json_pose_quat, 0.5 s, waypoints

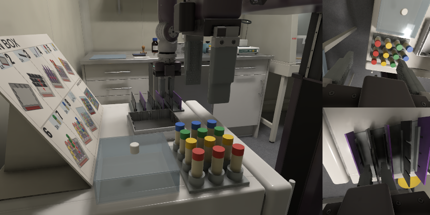R 406 -151 48, 0 0 -100, 100 4 0, 22. L 449 299 196, 0 0 -100, 0 -100 0, 94. Base. Camera 577 602 276, -18 -92 -34, -98 20 0
{"right": {"position": [0.406, -0.151, 0.048], "rotation": [0.000, 0.694, 0.720, 0.002], "gripper": 0.022}, "left": {"position": [0.449, 0.299, 0.196], "rotation": [0.002, 1.000, 0.000, -0.002], "gripper": 0.094}, "base": [0.000, 0.000, 0.000]}

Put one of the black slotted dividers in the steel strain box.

{"right": {"position": [0.406, -0.151, 0.047], "rotation": [-0.002, 0.694, 0.720, -0.001], "gripper": 0.000}, "left": {"position": [0.450, 0.299, 0.196], "rotation": [0.000, 1.000, 0.000, 0.000]}}
